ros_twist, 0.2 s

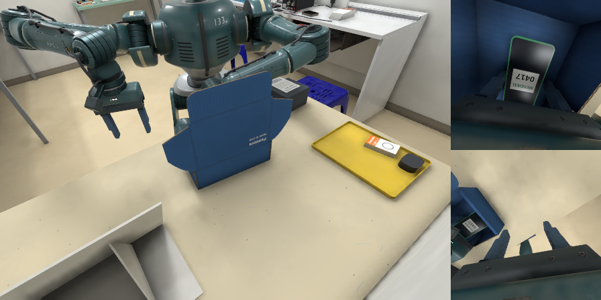R 435 -239 157, 0 2 -100, 0 -100 -2, 70. L 425 -9 15, 0 0 -100, -96 -28 0, 78. Base. Camera 960 -62 518, -73 9 -68, 18 98 -7

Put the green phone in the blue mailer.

right_twist: {linear: {x: 0.000, y: 0.000, z: 0.000}, angular: {x: 0.00, y: 0.00, z: 0.00}}
right_gripper: {position: 0.070}
left_twist: {linear: {x: 0.000, y: 0.000, z: 0.000}, angular: {x: 0.00, y: 0.00, z: 0.00}}
left_gripper: {position: 0.085}
cmd_vel: {linear: {x: 0.000, y: 0.000}, angular: {z: 0.00}}
